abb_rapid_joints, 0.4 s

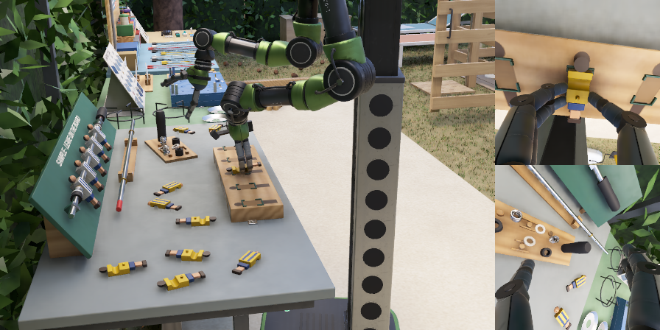R joints 14 -4 104 13 -94 12, 541 -300 996, 70 -12 -71, 60 -45 66, 126, tips 0 -75 146, 12 74 147, -12 74 147. L joints -26 -24 105 37 -62 122, 266 52 883, -12 -3 -99, 27 -96 -1, 28, tips 0 23 145, 12 -22 146, -12 -22 146. Torso joints 810. Base. Camera 50 1741 1514, 11 -93 -35, -99 -11 -3
T_ROB_R: MoveAbsJ [13.8,-3.8,104.3,13.4,-94.5,12.4], vmax, fine, tool0;
T_ROB_R: g_MoveTo 126.1;
T_ROB_R: Set_thumb [0.0,-74.9,145.6];
T_ROB_R: Set_index [11.5,73.7,146.7];
T_ROB_R: Set_middle [-11.5,73.7,146.7];
T_ROB_L: MoveAbsJ [-26.4,-24.2,105.5,37.2,-61.7,122.4], vmax, fine, tool0;
T_ROB_L: g_MoveTo 27.7;
T_ROB_L: Set_thumb [0.0,22.6,144.7];
T_ROB_L: Set_index [11.5,-22.0,146.1];
T_ROB_L: Set_middle [-11.5,-22.3,146.3];
Set_torso [810.5];
Set_base [0.0,0.0,0.0];

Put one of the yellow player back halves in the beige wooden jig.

T_ROB_R: Set_thumb [0.0,-74.8,145.6];
T_ROB_R: Set_index [11.5,73.6,146.8];
T_ROB_R: Set_middle [-11.5,73.6,146.8];
T_ROB_L: MoveAbsJ [-31.1,-26.6,106.0,33.2,-53.1,123.2], vmax, fine, tool0;
T_ROB_L: g_MoveTo 12.9;
T_ROB_L: Set_thumb [0.0,15.6,142.8];
T_ROB_L: Set_index [11.5,-16.6,145.1];
T_ROB_L: Set_middle [-11.5,-16.8,145.0];
Set_base [0.1,0.1,0.0];
